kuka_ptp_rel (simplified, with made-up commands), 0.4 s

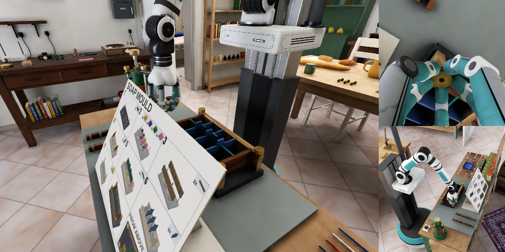R joints -10 40 111 -1 28 -151, 539 86 142, 0 -1 -100, -95 31 0, 20, tips 0 -17 147, 17 -6 147, 10 14 147, -11 15 146, -18 -6 146. Torso joints 781. Base. Camera 782 674 441, -43 -74 -52, -86 50 0

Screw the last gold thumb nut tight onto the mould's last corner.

PTP_REL {A1 -2.15, A2 0.93, A3 -0.12, A4 0.23, A5 -0.93, A6 -10.24}
GRIP(5.3)
SET_thumb({thumb_x 0.0, thumb_y -1.8, thumb_z 1.0})
SET_index({index_x 2.8, index_y -0.3, index_z 1.2})
SET_middle({middle_x 1.0, middle_y 1.9, middle_z 1.9})
SET_ring({ring_x -0.9, ring_y 2.8, ring_z 1.9})
SET_little({little_x -2.6, little_y -0.9, little_z 1.0})
